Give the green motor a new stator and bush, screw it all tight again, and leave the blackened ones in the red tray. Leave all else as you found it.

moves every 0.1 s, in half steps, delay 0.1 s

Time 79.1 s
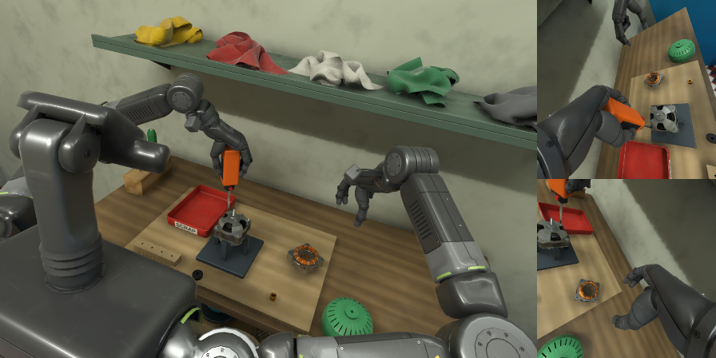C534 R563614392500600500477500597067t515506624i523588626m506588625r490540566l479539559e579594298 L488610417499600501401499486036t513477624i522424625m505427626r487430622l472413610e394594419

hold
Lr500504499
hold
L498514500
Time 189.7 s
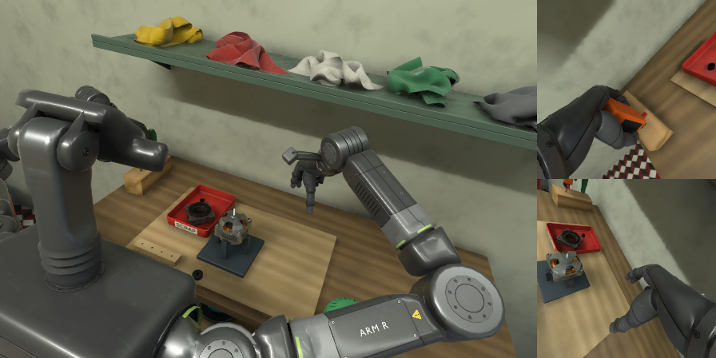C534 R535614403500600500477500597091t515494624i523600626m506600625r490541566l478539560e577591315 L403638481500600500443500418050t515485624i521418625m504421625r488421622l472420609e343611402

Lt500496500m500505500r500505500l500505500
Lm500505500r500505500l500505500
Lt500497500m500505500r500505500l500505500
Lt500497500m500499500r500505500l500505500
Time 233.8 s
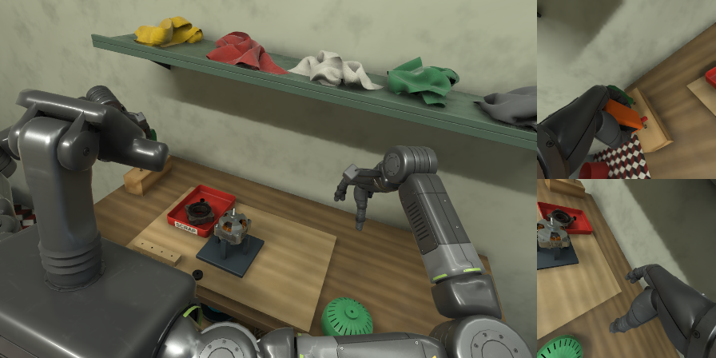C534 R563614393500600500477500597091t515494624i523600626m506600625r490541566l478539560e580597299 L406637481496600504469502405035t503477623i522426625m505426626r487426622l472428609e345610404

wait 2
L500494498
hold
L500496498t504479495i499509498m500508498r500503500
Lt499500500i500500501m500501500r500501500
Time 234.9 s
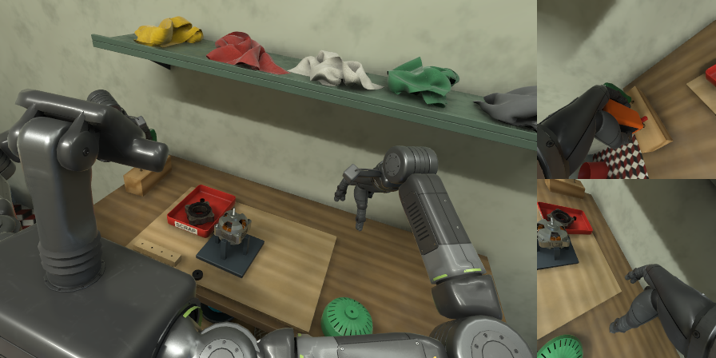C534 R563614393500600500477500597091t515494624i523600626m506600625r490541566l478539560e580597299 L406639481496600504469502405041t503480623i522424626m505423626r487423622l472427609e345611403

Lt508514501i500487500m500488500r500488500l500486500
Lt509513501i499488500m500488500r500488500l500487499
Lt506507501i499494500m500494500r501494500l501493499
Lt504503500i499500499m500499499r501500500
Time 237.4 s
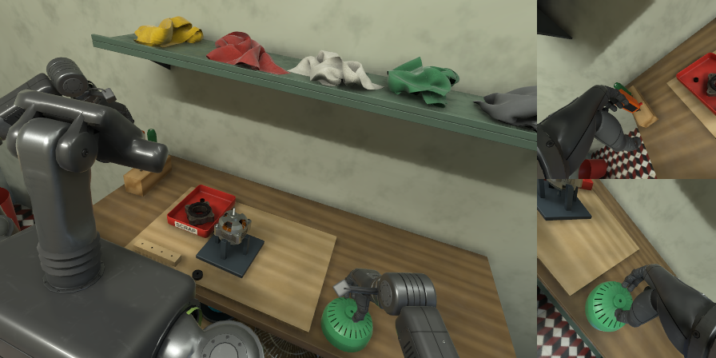C534 R567654355500600500503500600044t515517624i524576626m506576625r490540566l479539559e568613253 L401614457500600500463500407069t515495624i521411625m505411625r488411622l473409609e336604396

L500500502
hold
hold
hold
R502512500
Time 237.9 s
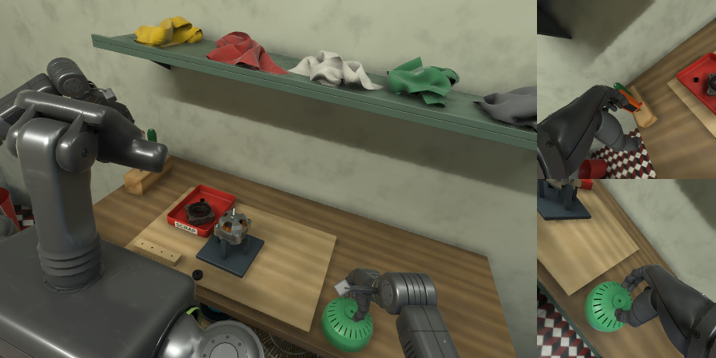C534 R568654355500600500503500600044t515517624i524576626m506576625r490540566l479539559e568613254 L401614458500600500463500407069t515495624i521411625m505411625r488411622l473409609e336604396

R502524502
R502528502
R500522500
R500514500
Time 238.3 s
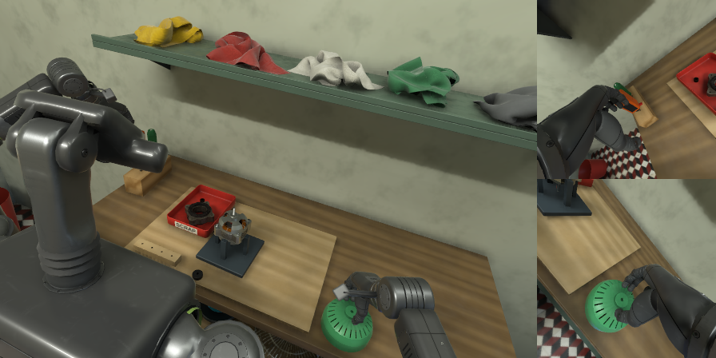C534 R568658355500600500503500600044t515517624i524576626m506576625r490540566l479539559e568613254 L401614458500600500463500407069t515495624i521411625m505411625r488411622l473409609e336604396

hold
hold
Rt500503500i500497500m500497500
Rt500509500i500491500m500492500
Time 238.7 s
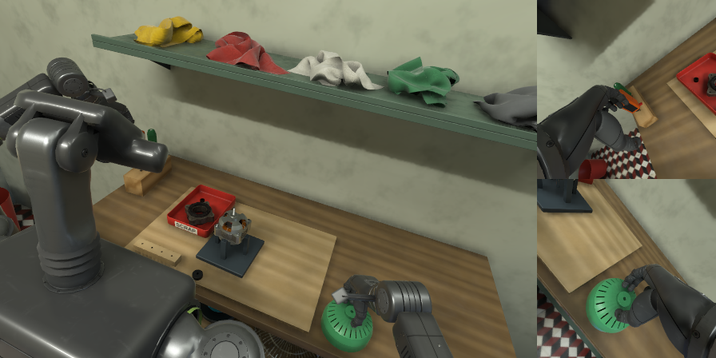C534 R568660355500600500503500600044t515518624i524576626m506576625r490540566l479539559e568613254 L401614458500600500463500407069t515495624i521411625m505411625r488411622l473409609e336604396

Rt500512500i500488500m500488500
Rt500503500i500498500m500498500
Rt501511497i499495498m500495498r500501498l500501498
Rt502518495i499493498m500492497r500500497l500500497
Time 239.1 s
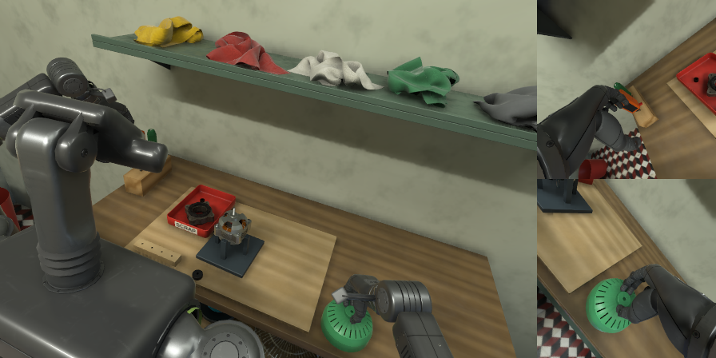C534 R568660355500600500503500600027t515525625i524568626m506569625r490540566l479539559e568613254 L401614458500600500463500407069t515495624i521411625m505411625r488411622l473409609e336604396

Rt502520494i499491498m500490497r500500497l501500497
Ri499491498m499490497r500500497l501500497
Rt500513497i499494499m499493498r500500497
Rr500500497l500500498
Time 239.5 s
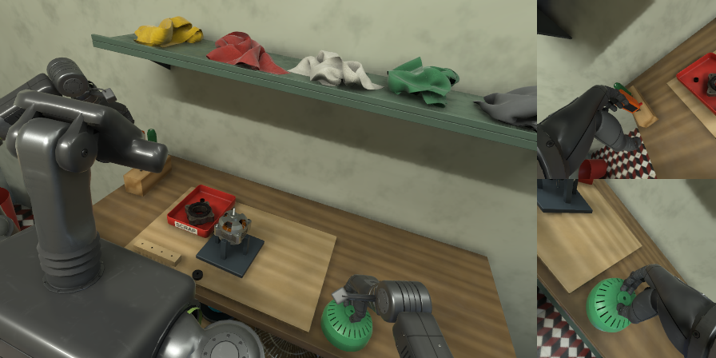C534 R568660355500600500503500600023t516528624i524565625m506567625r490540562l479539555e568613253 L401614458500600500463500407069t515495624i521411625m505411625r488411622l473409609e336604396

Rr500500497l500500498
Rt500513496l500501498
R500484500r500501497l500501498
R500460500
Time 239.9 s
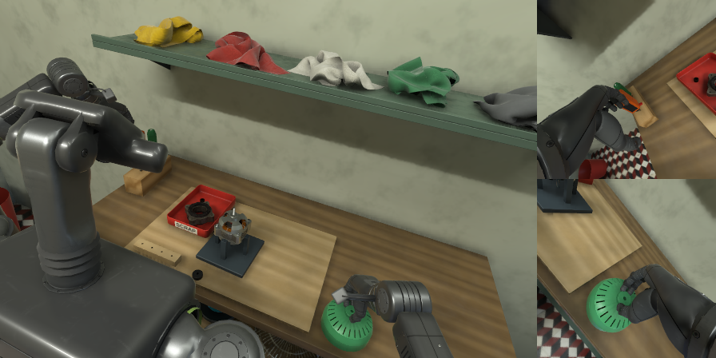C534 R568659355500600500503500600023t515528624i523565625m506568625r490540559l479540553e568613253 L401614458500600500463500407069t515495624i521411625m505411625r488411622l473409609e336604396

R500436500
R500424500r499501499l500501499
R498422500t500515496i499493498m500492497
R498428500t500517495i499492498m500491497r500501499l500501499
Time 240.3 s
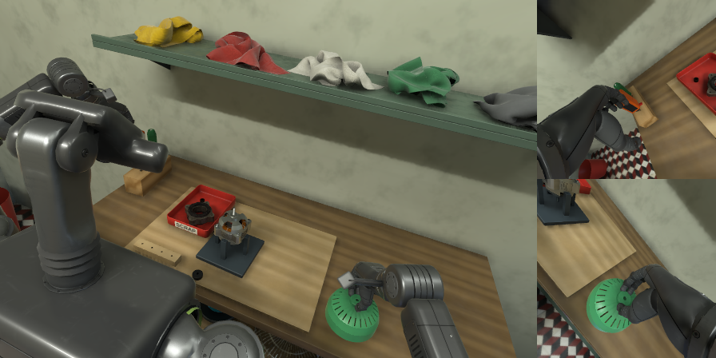C534 R568646355500600500503500600023t515529624i523566625m506568625r490541557l478541551e568612254 L401614458500600500463500407069t515495624i521411625m505411625r488411622l473409609e336604396

R491440508500504500500t501519494i499491497m500490496r500502499
R480452521500508500500
R457458539500512500500t501520494i499490497m500488496
R437458560500516500500
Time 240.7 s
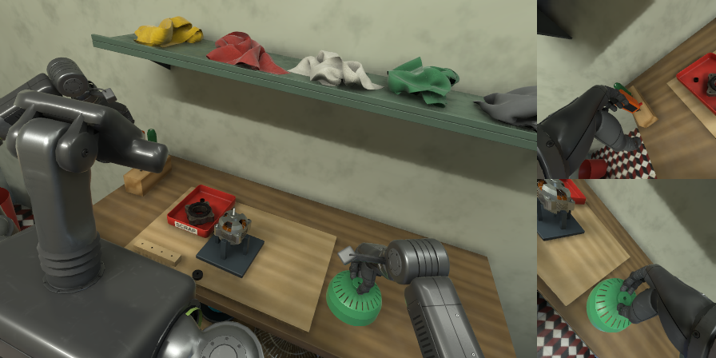C534 R565635358500600501507500600022t515529624i524565625m506567625r490543556l478542551e571611259 L401614457500600500463500407069t515495624i521411625m505411625r488411622l473409609e336604396

R419454574500518500500
R410454580500522500500e534454628
R406454579500524500500e525442640 Le495494497
R403452575500528500500e508434649
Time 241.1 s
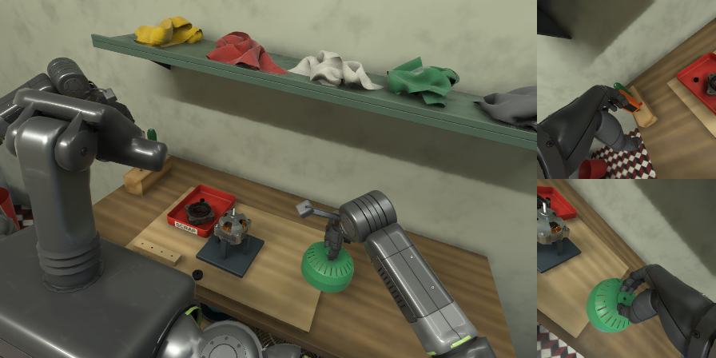C534 R549626374500600500521500598022t515528624i524564625m506567625r490543556l478542551e579604280 L401614458499600500463500407069t515495624i521411625m505411625r488411622l473409609e336604395

R400454570500530500500e489430655
R396452568502530500500e470424653
R393458565502532500500e451424651
R393464563500532502500e433428642
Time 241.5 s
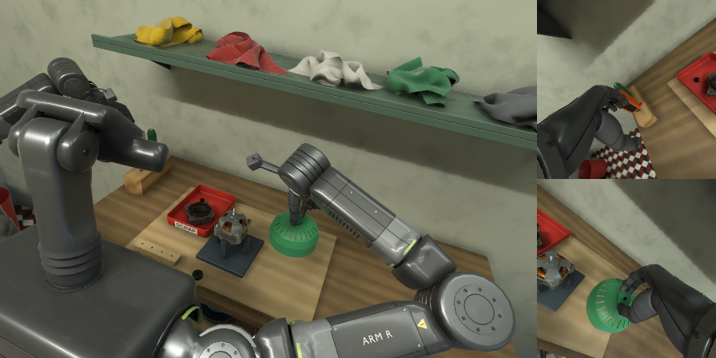C534 R528617388501600500541499591022t515528624i524564625m506567625r490543556l478542551e577590311 L401614458500600500463500407069t515495624i521411625m505411625r488411622l473409609e336603395

R388470562500528502500e417430632
R388478562500526500500e404436620
R393486557502524500500e399436596
R408496550502520500500e403448575
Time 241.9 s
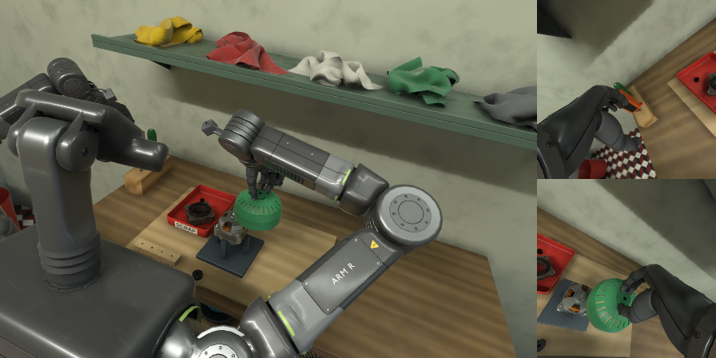C534 R505611402500600500558500581022t515528624i524564625m506567625r490543556l478542551e561575339 L401614458500600500463500407069t515495624i521411625m505411625r488411622l473409609e336603395

R434508536502514500500e429474553
R463522520500510502500e459498537
R485538507t501517495i498493498m500490497
R498554500t501514496i499495498m500492497
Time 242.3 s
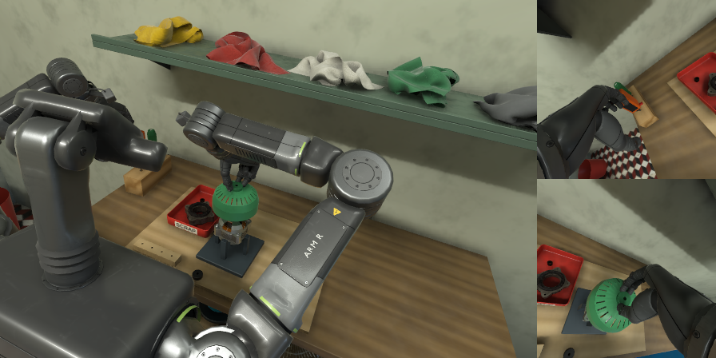C534 R492616409500600500567500575022t515528624i524564625m506567625r490543556l478542551e546569352 L401614458500600500463500407069t515495624i521411625m505411625r488411622l473409609e336603395

R502560498
R502554498
R499538496t500514496i499494499
R499516496
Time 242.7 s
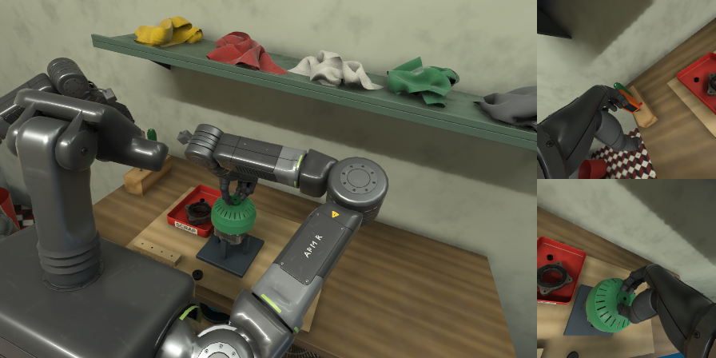C534 R492626409500600500566500575022t515528624i524565625m506567625r490543556l478542551e547574354 L401614458500600500463500407069t515495624i521411625m505411625r488411622l473409609e336603395

hold
hold
hold
R502498498500502500500
hold
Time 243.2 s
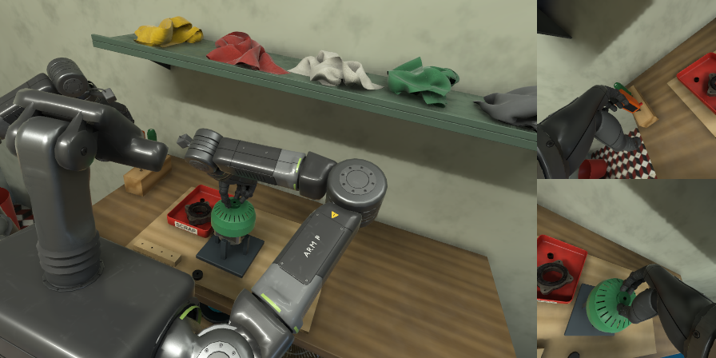C534 R492627409500600500566500575022t515528624i524565625m506567625r490543556l478542551e547575355 L401614458500600500463500407069t515495624i521411625m505411625r488411622l473409609e336603395

R501498494502500498500
R503502493504500497500
R503506495
R502508498
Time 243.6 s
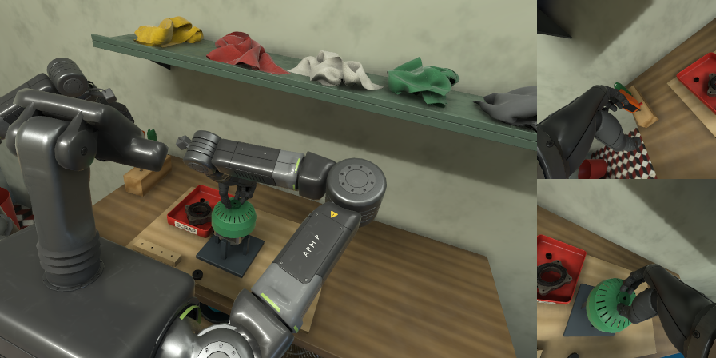C534 R492628409501600502567498574022t515528624i524565625m506567625r490543556l478542551e546575355 L401614458500600500463500407069t515495624i521411625m505411625r488411622l473409609e336603395

R502508498
R499508496
R502510498t500515496m500491497
R502508498t500514496m500492497
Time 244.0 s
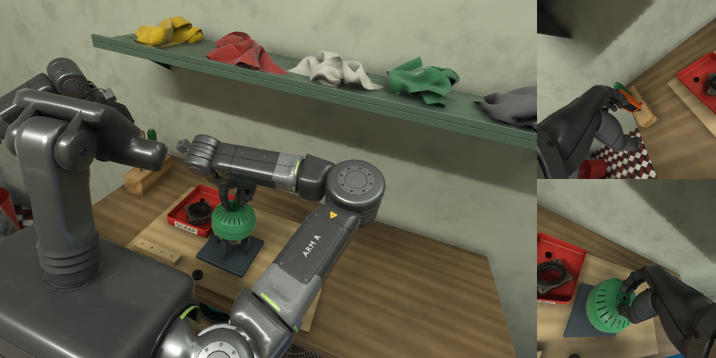C534 R492630409501600502567498574022t515528624i524565625m506567625r490543556l478542551e547576355 L401614458500600500463500407069t515495624i521411625m505411625r488411622l473409609e336603395

R502508498
R501508496e498498500
R502508498
R502506498
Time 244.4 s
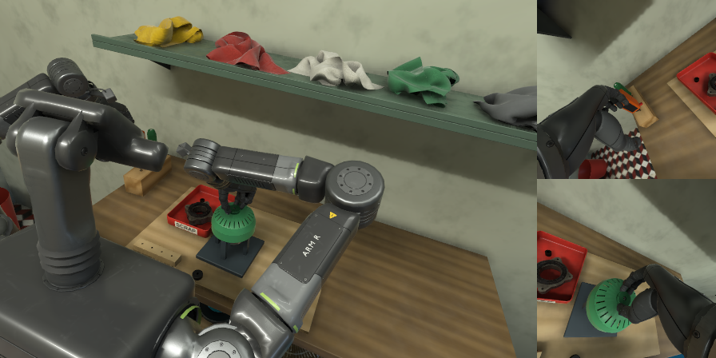C534 R492632409501600502567498574022t515528624i524565625m506567625r490543556l478542551e547577356 L401614458500600500463500407069t515495624i521411625m505411625r488411622l473409609e336603395

R502508498
R502508498
R502508498
R502506498
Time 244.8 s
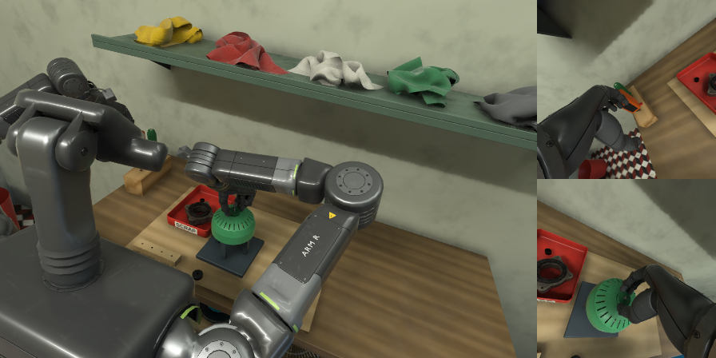C534 R492634409501600502567498574022t515528624i524565625m506567625r490543556l478542551e547577356 L401614458500600500463500407069t515495624i521411625m505411625r488411622l473409609e336603395

hold
R502498498t500515496i498493498m500491497
Rt500516496
hold
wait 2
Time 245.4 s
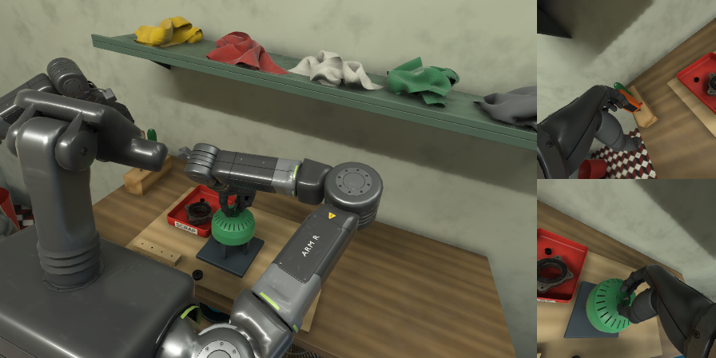C534 R492635409501600502567498574022t515528624i523565625m506567625r490543556l478542551e547578356 L401614458500600500463500407069t515495624i521411625m505411625r488411622l473409609e336603395

hold
Rt500513497i499495499m500493498
Rt500504499i500498499m500498499
Rt500499500i500501500m500501500
Rt500499500i500501500m500501500
Rt500498500i500502500m500502500
Rt500498500i500503500m500502500
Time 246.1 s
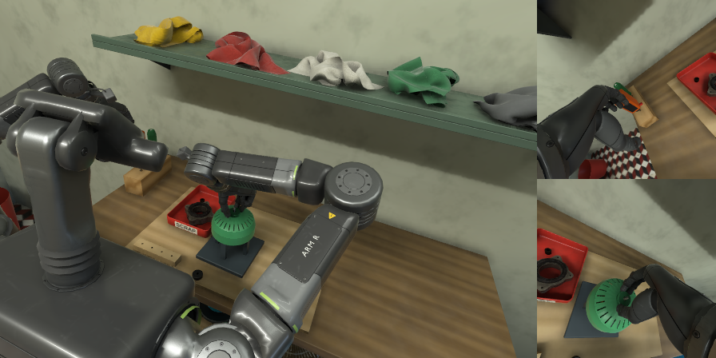C534 R492635409501600502567498574026t515526624i523566625m506568625r490543556l478542551e547578356 L401614458500600500463500407069t515495624i521411625m505411625r488411622l473409609e336603395

Rt500494500i500506500m500505500r500499501l500499501
Rt500491500i500507500m500506500r500499502
Rt500491500i500506500m500504500r500498506l500499504
Rt500497500r500499504
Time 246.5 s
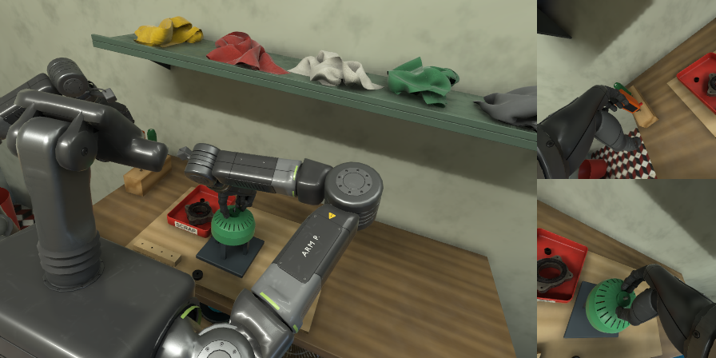C534 R492635409501600502567498574037t515521624i524572625m506573625r490542557l478541551e547578356 L401614458500600500463500407069t515495624i521411625m505411625r488411622l473409609e336603395

R501494496l501499506
R501474496t500502500r500500502
R501454496t500504500i500498500m500498500r500499505l501499504
R497452495500502502500t500506499
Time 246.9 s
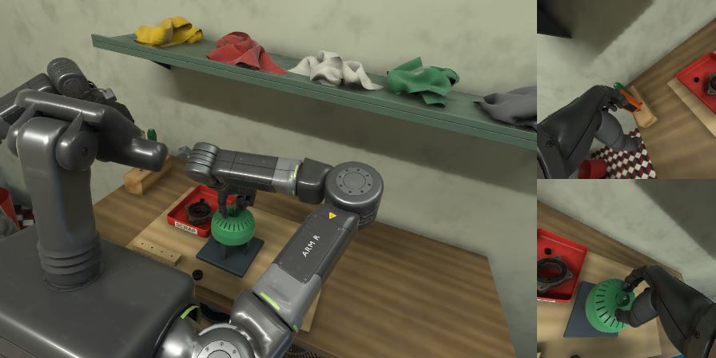C534 R492633409501600502567498574042t515517624i524575625m506575625r490541562l479539558e547577356 L401614458500600500463500407069t515495624i521411625m505411625r488411622l473409609e336603395

R491462486500504500500t500502500
R475478468500508500500t500505499i500498500m500497499e473458495
R457496450498512500500t500499500i500499500m500499500e457448499
R441518432498516500500m500501500e438444505
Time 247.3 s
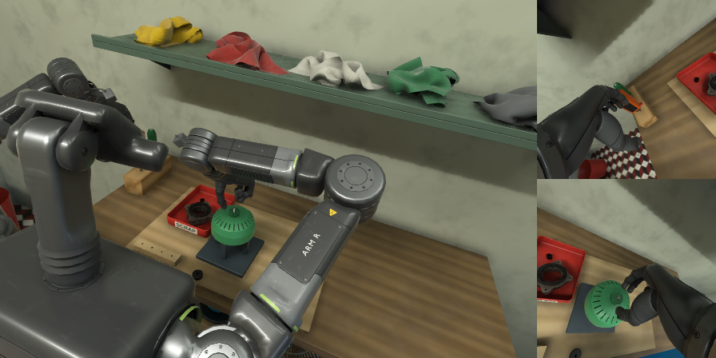C534 R490626406501600502569498572035t515522624i524573625m506572625r490540566l479539560e544572354 L401614458500600500463500407069t515495624i521411625m505411625r488411622l473409609e336603395

R436542425498518500500e431466520
R438560427500520502500m500501500e427488533
R444576434498520502500
R456588446498520502500
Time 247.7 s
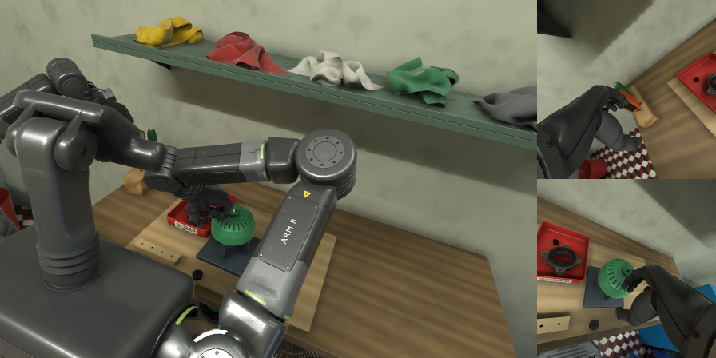C534 R477633392501600501578499563036t515521624i524572625m506573625r490540566l479539560e531564358 L401614458500600500463500407069t515495624i521411625m505411625r488411622l473409609e336603395

R471596459498520500500
R489596478498518500500e468578554
R502590491498514502500e501612553 Le500498498
R508572498500510502500e512608538
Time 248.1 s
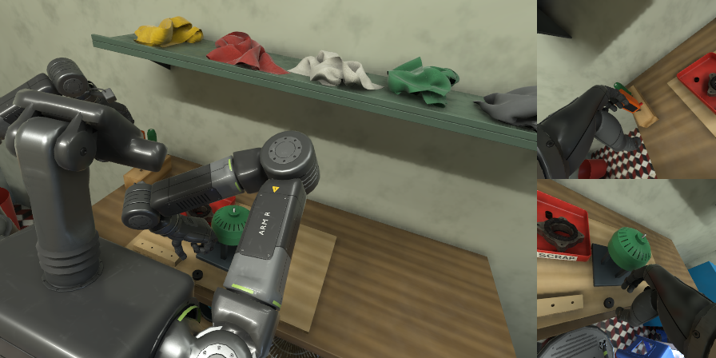C534 R470653383501600500586499552036t515521624i524572625m506573625r490540566l479539560e519574369 L401614458500600500463500407069t515495624i521411625m505411625r488411622l473409609e336603395

R506552501e511586524
R502524500500502500500
hold
hold
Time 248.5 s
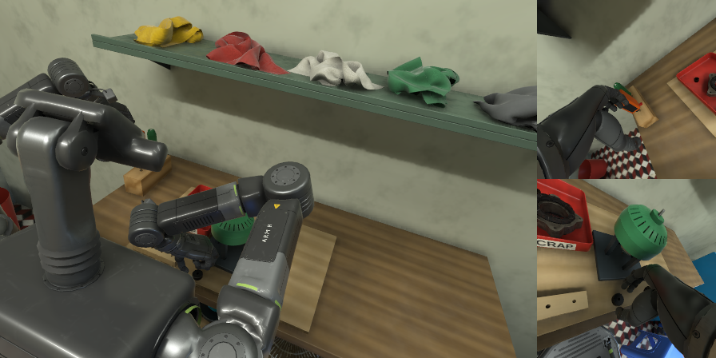C534 R471665384500600500588500547036t515521624i524572625m506573625r490540566l479539560e522592374 L401614458500600500463500407069t515495624i521411625m505411625r488411622l473409609e336603395

hold
hold
hold
hold
R502498498
